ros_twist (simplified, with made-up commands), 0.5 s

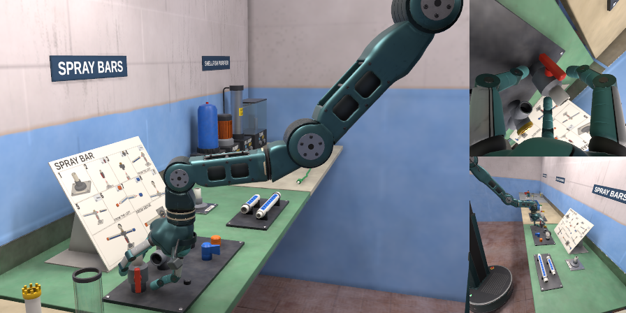R 522 372 57, 59 31 -74, 66 34 67, 71, tips 0 -44 152, 38 22 152, -38 22 152. Base. Camera -292 958 504, 66 -73 -20, -74 -67 -1

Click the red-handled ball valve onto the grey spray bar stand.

twist: {linear: {x: 0.000, y: 0.000, z: 0.000}, angular: {x: 0.00, y: 0.00, z: 0.00}}
gripper: {position: 0.057}
thumb: {thumb_x: 0.000, thumb_y: 0.015, thumb_z: 0.002}
index: {index_x: -0.012, index_y: -0.007, index_z: 0.000}
middle: {middle_x: 0.012, middle_y: -0.007, middle_z: 0.000}
cmd_vel: {linear: {x: 0.000, y: 0.000}, angular: {z: 0.000}}
